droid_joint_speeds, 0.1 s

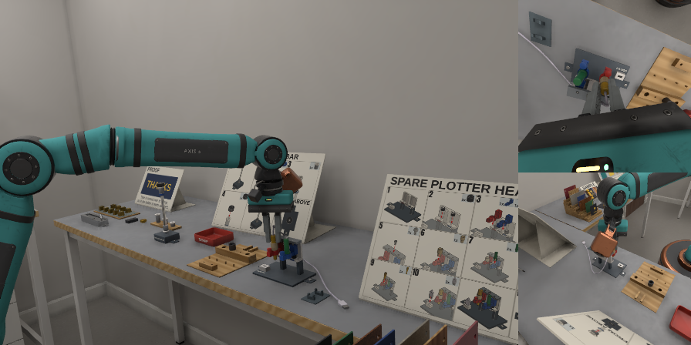R joints 10 18 81 0 82 -59, 826 -133 108, 0 0 -100, -75 66 0, 15. Camera 286 -1141 491, 45 88 -18, 88 -46 -8

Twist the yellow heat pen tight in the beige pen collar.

[0.00, 0.00, 0.03, 0.00, -0.04, 0.00, 0.87]
